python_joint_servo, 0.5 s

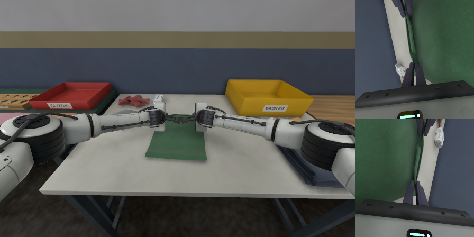R joints 83 17 -102 64 32 -42 -11, 775 -95 24, 84 8 -54, 54 -1 84, 8. L joints 85 13 -108 61 34 -41 -7, 775 69 24, 84 -8 -54, -54 0 -84, 7. Torso joints 283. Base. Head 0 36. Camera 158 0 448, 81 0 -58, 0 -100 0
right.servo_j([1.442, 0.303, -1.773, 1.119, 0.553, -0.727, -0.189])
right.gripper.move(0.008)
left.servo_j([1.492, 0.220, -1.877, 1.069, 0.598, -0.717, -0.121])
left.gripper.move(0.007)
torso.move(0.283)
base.move(0.000, 0.000, 0.000)
head.move(0.001, 0.621)

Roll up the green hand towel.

right.servo_j([1.438, 0.274, -1.771, 1.048, 0.578, -0.693, -0.223])
left.servo_j([1.483, 0.192, -1.874, 0.996, 0.619, -0.681, -0.155])
left.gripper.move(0.005)
head.move(0.000, 0.621)
